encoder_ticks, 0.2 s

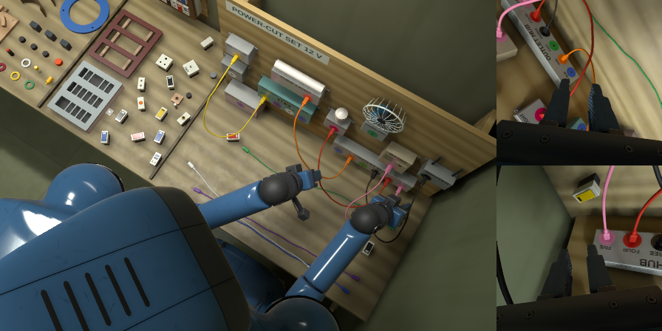R joints 8 -2 108 -19 -63 -5, 555 -349 152, 61 -38 -69, 16 92 -37, 24. L joints -43 4 115 -12 -81 80, 474 -83 211, 58 -25 -77, -46 68 -57, 28. Torso joints 756. Base. Camera 92 -121 1530, 23 15 -96, 53 -85 -1
2140,2026,3272,1831,1329,1995,24,1564,2094,3359,1909,1121,2962,28,756,0,0,2048

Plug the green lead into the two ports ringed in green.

2138,2051,3257,1796,1298,1977,24,1553,2087,3375,1841,1020,3005,28,756,0,0,2048
